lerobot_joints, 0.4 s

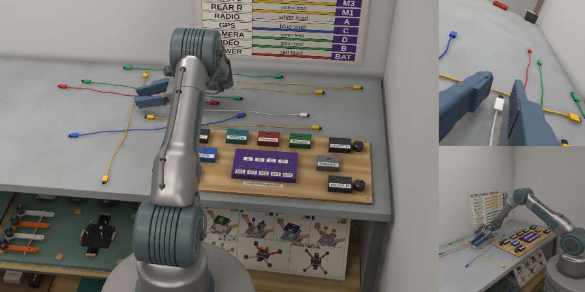R joints 23 54 84 77 74 38, 712 -37 819, 38 85 -36, 92 -37 10, 28. Torso joints 28. Base. Camera -881 94 1964, 74 -17 -65, -24 -97 -3
{"j1.pos": 22.9, "j2.pos": 54.1, "j3.pos": 83.5, "j4.pos": 76.6, "j5.pos": 73.9, "j6.pos": 38.1, "grip.pos": 32, "t1.pos": 28.3, "forward.pos": 0.0, "left.pos": 0.0, "turn_left.pos": 0.0}

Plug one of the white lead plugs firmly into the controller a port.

{"j1.pos": 23.0, "j2.pos": 54.1, "j3.pos": 83.5, "j4.pos": 76.6, "j5.pos": 73.8, "j6.pos": 38.0, "grip.pos": 32, "t1.pos": 26.6, "forward.pos": 0.0, "left.pos": -0.3, "turn_left.pos": 0.0}
